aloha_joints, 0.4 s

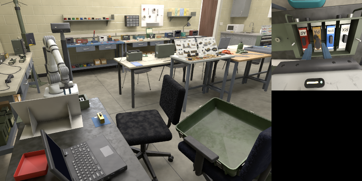R joints -16 12 119 0 49 12, 463 119 820, -1 0 -100, -8 100 0, 30. Torso joints 305. Base. Camera 1983 175 1448, -86 34 -39, 37 93 -1
[-0.287, 0.207, 2.083, -0.002, 0.863, 0.208, 0.27, 0.305, 0.000, 0.000, 0.000]

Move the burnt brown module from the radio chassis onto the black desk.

[-0.289, 0.208, 2.090, 0.001, 0.847, 0.219, 0.27, 0.305, 0.000, 0.000, 0.000]
